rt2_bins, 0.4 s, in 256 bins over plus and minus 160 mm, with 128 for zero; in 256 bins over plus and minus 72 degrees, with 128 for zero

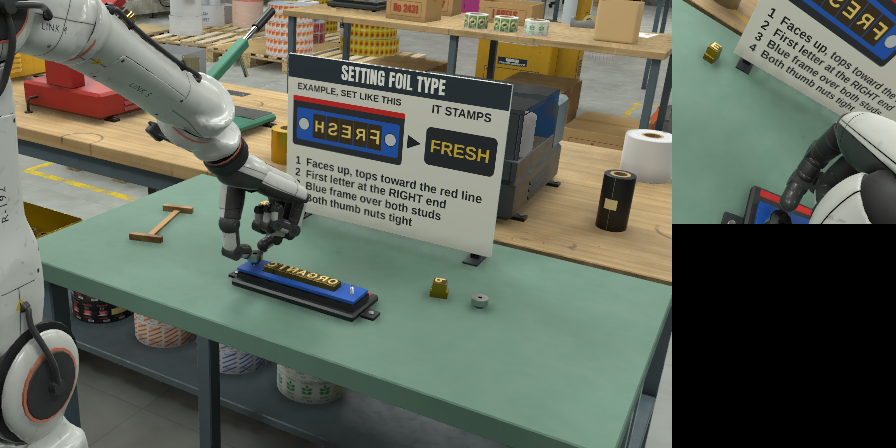R 568 -36 45, 0 1 -100, 93 -38 0, 8, tips 24 44 155, 26 84 157, 9 64 88, -14 61 80, -31 59 73. Base. Camera -450 -521 553, 88 31 -37, 35 -94 4

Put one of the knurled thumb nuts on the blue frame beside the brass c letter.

0 126 129 127 128 128 75 255 128 128 128 128 128 128 128 128 128 128 128 128 128 128 128 128 128 128
